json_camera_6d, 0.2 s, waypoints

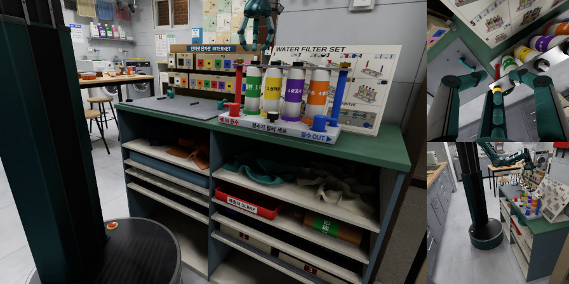R 145 -333 815, -1 94 35, -13 34 -93, 46, tips 0 -31 152, 27 16 152, -27 16 152. Base. Camera 983, 2 -94 -35
{"arm": {"position": [0.145, -0.333, 0.815], "rotation": [0.991, 0.058, -0.122, -0.135, 0.341, -0.930], "gripper": 0.046, "thumb": [0.000, -0.031, 0.152], "index": [0.027, 0.016, 0.152], "middle": [-0.027, 0.016, 0.152]}, "base": [0.000, 0.000, 0.000]}

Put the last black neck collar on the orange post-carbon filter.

{"arm": {"position": [0.100, -0.322, 0.861], "rotation": [0.999, -0.005, 0.049, 0.048, 0.356, -0.933], "gripper": 0.047, "thumb": [0.000, -0.030, 0.152], "index": [0.027, 0.016, 0.152], "middle": [-0.028, 0.016, 0.152]}, "base": [0.000, 0.000, 0.000]}
